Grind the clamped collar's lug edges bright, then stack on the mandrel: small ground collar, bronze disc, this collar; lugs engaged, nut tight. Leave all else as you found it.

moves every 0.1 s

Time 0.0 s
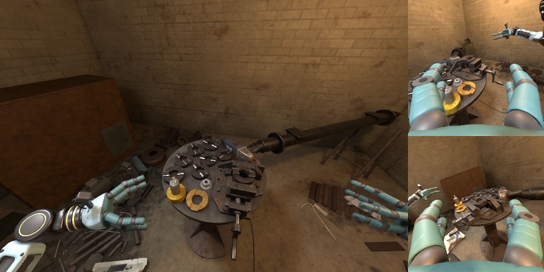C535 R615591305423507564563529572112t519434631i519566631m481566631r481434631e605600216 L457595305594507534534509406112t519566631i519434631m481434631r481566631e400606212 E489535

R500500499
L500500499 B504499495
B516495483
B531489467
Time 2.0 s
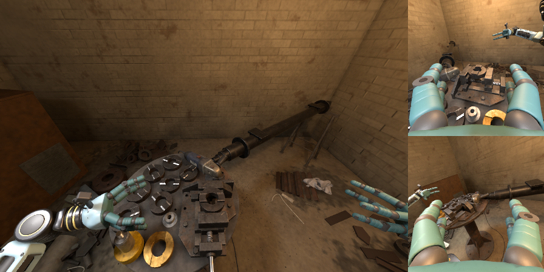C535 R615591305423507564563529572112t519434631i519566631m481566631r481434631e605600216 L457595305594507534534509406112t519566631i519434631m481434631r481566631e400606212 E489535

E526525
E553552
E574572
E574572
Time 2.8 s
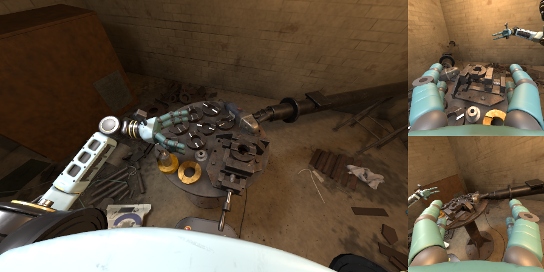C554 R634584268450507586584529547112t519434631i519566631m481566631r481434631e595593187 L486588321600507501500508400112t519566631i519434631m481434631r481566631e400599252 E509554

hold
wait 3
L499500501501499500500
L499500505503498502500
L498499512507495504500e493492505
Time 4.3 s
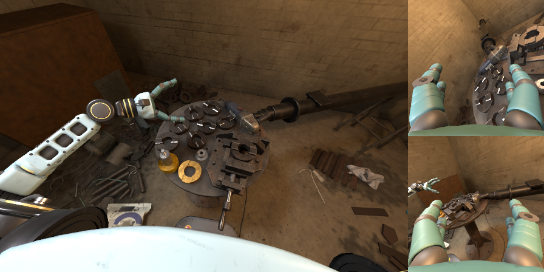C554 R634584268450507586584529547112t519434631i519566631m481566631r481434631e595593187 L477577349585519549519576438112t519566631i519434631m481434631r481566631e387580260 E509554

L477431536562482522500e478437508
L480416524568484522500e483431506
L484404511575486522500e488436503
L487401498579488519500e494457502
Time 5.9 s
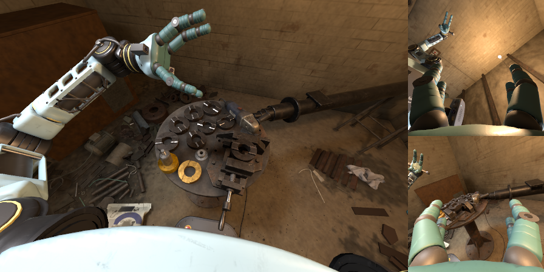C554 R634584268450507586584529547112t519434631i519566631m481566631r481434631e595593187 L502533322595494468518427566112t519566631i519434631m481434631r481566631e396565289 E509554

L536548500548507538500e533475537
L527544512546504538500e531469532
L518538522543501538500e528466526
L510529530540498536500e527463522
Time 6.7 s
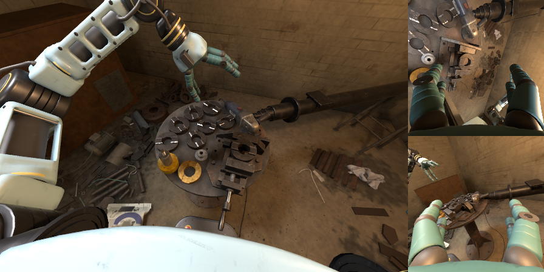C554 R634584268450507586584529547112t519434631i519566631m481566631r481434631e595593187 L510555340559580506580441498112t519566631i519434631m481434631r481566631e415545306 E509554

L493493527522493518500
L494492521518494513500
L495493514513495509500
L497495507
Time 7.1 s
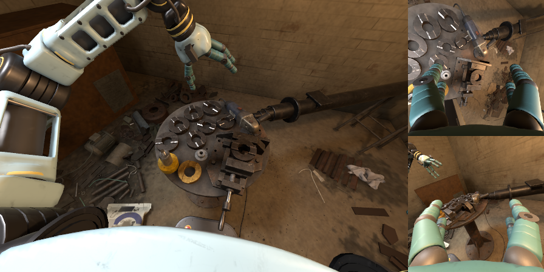C554 R634584268450507586584529547112t519434631i519566631m481566631r481434631e595593187 L508553347545586525589455493112t519566631i519434631m481434631r481566631e419538307 E509554

L498497503503499502500
hold
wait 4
L498500498
L498499498
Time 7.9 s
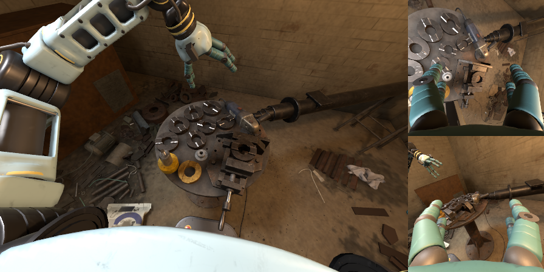C554 R634584268450507586584529547112t519434631i519566631m481566631r481434631e595593187 L508552348544586527590456493112t519566631i519434631m481434631r481566631e419537307 E509554

L498499498
L498499498
hold
hold
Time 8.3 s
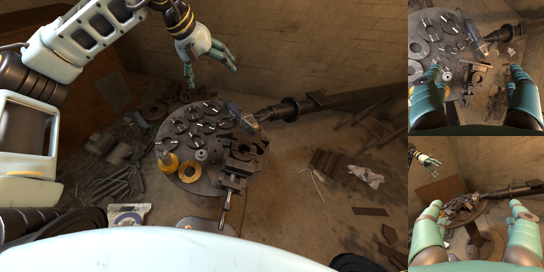C554 R634584268450507586584529547112t519434631i519566631m481566631r481434631e595593187 L508552348544586527589456493112t519566631i519434631m481434631r481566631e419537307 E509554

hold
Re499504503
Re497512512
Re496520521
Re495524528
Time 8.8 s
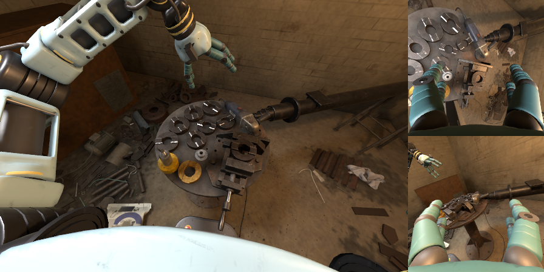C554 R634584268450507586584529547112t519434631i519566631m481566631r481434631e594597190 L508552348544586527589456493112t519566631i519434631m481434631r481566631e419537307 E509554

R494501507498500498500t500509500i500491500m500491500r500509500e495521527
R482503524493499495500t500512500i500488500m500488500r500512500e496514518
R470506541489498491500t500511500i500489500m500489500r500511500
R462508552486497489500t500501500i500498500m500498500r500502500
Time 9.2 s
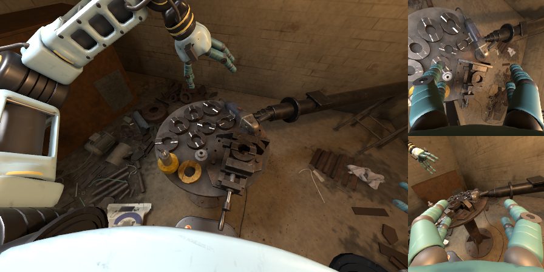C554 R628586277449517584585527545092t519446631i519554632m481554632r481446632e592603197 L508552348544586527590456493112t519566631i519434631m481434631r481566631e419537307 E509554

R460508555485498488500t500511501i500483502m500483502r500517502
R459509556485498488500t500501500i500498500m500498500r500502500
R459509555485498488500t500512501i500482501m500482501r500518501
R459509555485498488500t500500499i500501499m500501499r500499499
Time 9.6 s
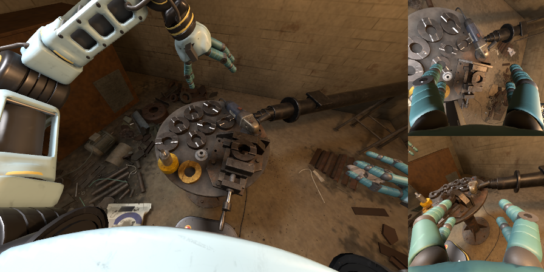C554 R616590294451537579587524543079t519451632i519546633m481546633r481454633e597601199 L508552348544586527590456493112t519566631i519434631m481434631r481566631e419537307 E509554

R459509555485498488500t500510499i500487499m500487499r500513499
R459508556485498488500t500495499i500508498m500508498r500492498
R458509556485497488500
R458509556485498488500i500510499m500510499r500490499
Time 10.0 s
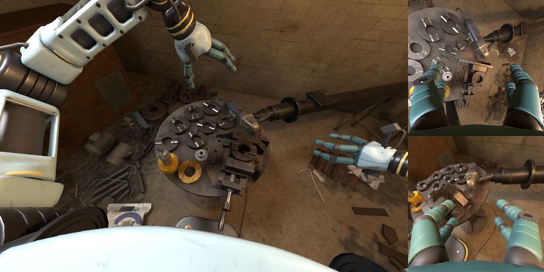C554 R602593314455557568589519542078t519452632i519546632m481546632r481454632e611593208 L508552348544586527590456493112t519566631i519434631m481434631r481566631e419537307 E509554

R459509555486498488500e545458559
R462509552486498488500e534461566
R465510549487498489500e519471573 L499499499500500500500
R467510550486499489500e499489580
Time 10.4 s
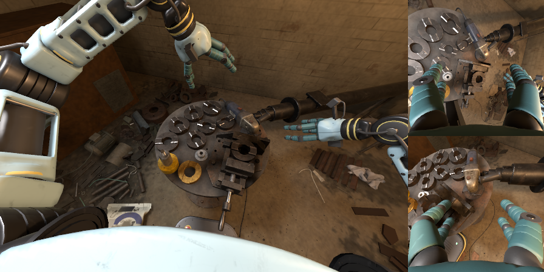C554 R589597332462574556589514542085t519450631i519550631m481550631r481450631e624581230 L508552347544586527590456493112t519566631i519434631m481434631r481566631e419537307 E509554

R465510553486499488500e479503588
R461509556486498488500e464506592
R457509557485498487500e454499590 L498500499
R456510558485498487500e445489587 L498500499
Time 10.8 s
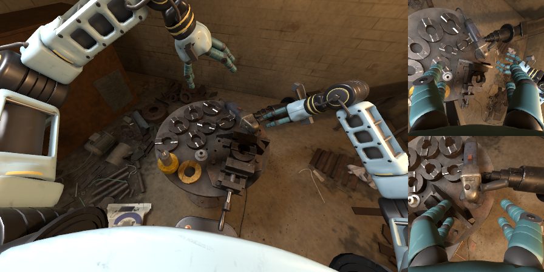C554 R577601351472587541590510542085t519450631i519551631m481551631r481450631e614581260 L508552347544586527590456493112t519566631i519434631m481434631r481566631e419537306 E509554

R456512558485498487500
R460517552487498488500
R466522544489498490500
R476531531
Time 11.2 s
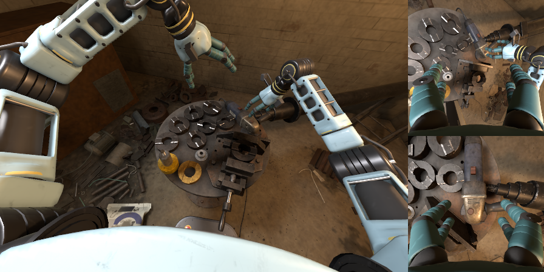C554 R563607369483596524590505543085t519450631i519551631m481551631r481450631e594573284 L508552347544586527590456493112t519566631i519434631m481434631r481566631e419537306 E509554

R485537519497499496500
R493531509
hold
R499506500501500500500
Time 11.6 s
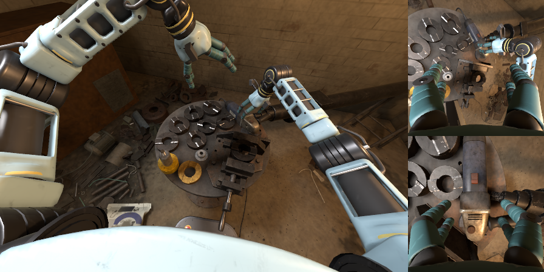C554 R559617374487597521590503544085t519450631i519551631m481551631r481450631e585572288 L508552347544586527590456493112t519566631i519434631m481434631r481566631e419537306 E509554

R500501498
hold
hold
hold
hold
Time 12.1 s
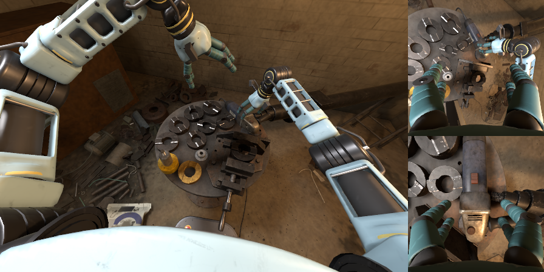C554 R559617374486597522590503544085t519450631i519551631m481551631r481450631e585572288 L508552347544586527590456493112t519566631i519434631m481434631r481566631e419537306 E509554

hold
R500499497
hold
hold
hold
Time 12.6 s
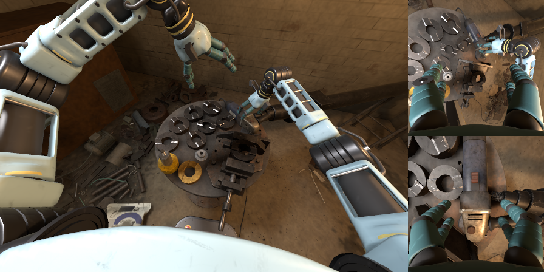C554 R559617374486597522590503544085t519450631i519551631m481551631r481450631e586573288 L508552347544586527590456493112t519566631i519434631m481434631r481566631e419537306 E509554

R497515502
R495530505
R494538506
R495535506
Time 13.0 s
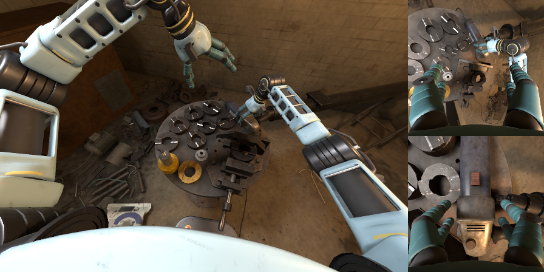C554 R558627376486597521590503544085t519450631i519551631m481551631r481450631e582574289 L508552347544586527590456493112t519566631i519434631m481434631r481566631e419537306 E509554

R496528505
R497521504
R498512501
hold
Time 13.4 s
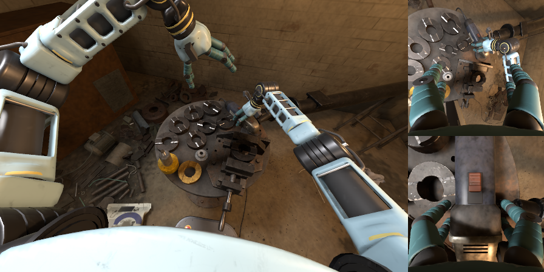C554 R557634377486597521590503544085t519450631i519551631m481551631r481450631e577574290 L508552347544586527590456493112t519566631i519434631m481434631r481566631e419537306 E509554

R500501498
hold
hold
Rt500504500i500495500m500495500r500505500
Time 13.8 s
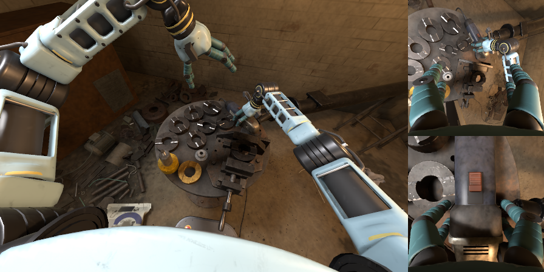C554 R557634378486597522590503544085t519450631i519550631m481550631r481450631e577574290 L508552347544586527590456493112t519566631i519434631m481434631r481566631e419537306 E509554

hold
Rt500504500
Rt500504500i500495500m500495500r500505500
Rt500504500i500495500m500495500r500505500
Rt500504500i500495500m500495500r500505500
Rt500504500i500495500m500495500r500499500
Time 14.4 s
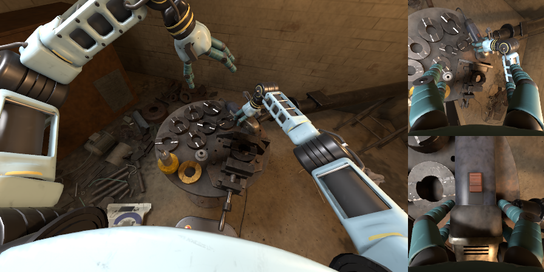C554 R557634378486597522590503544071t519457631i519545631m481543631r481456631e577574290 L508552347544586527590456493112t519566631i519434631m481434631r481566631e419537306 E509554

Rt500505500i500495500m500501500r500499500
Rt500505500i500495500m500501500
Rt500500499i500495500
Rt500499500i500495500
Ri500495500
Rt500505500i500493500m500493500r500507500
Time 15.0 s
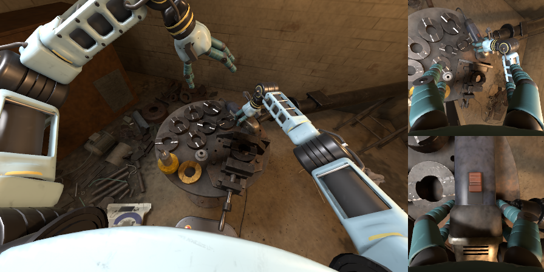C554 R557634378486597522590503544064t519459631i519539631m481544631r481455631e577574290 L508552347544586527590456493112t519566631i519434631m481434631r481566631e419537306 E509554

Rt500517498i500476496m500475497r500525498
Rt500528494i500461489m500460491r500541491
Rt500530492i500457484m500456487r500545487
R500497498t500528493m500456487
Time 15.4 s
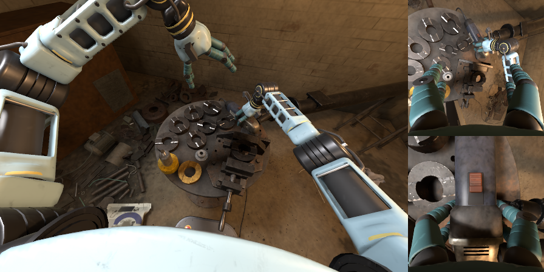C554 R557634377487597522590503544057t519464630i519536631m481541631r481458631e577574290 L508552347544586527590456493112t519566631i519434631m481434631r481566631e419537306 E509554

R500490498
R500481498
R500465498
R499449498
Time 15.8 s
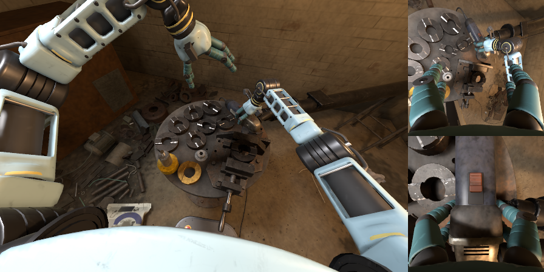C555 R556629377487597521590503544057t519464631i519536631m481541631r481458631e578573289 L508552347544586526590456493112t519566631i519434631m481434631r481566631e419536305 E509554

R499441497
R499433495e506483504
R498435492502499501500e508486502
R497439488503498502500e511492499
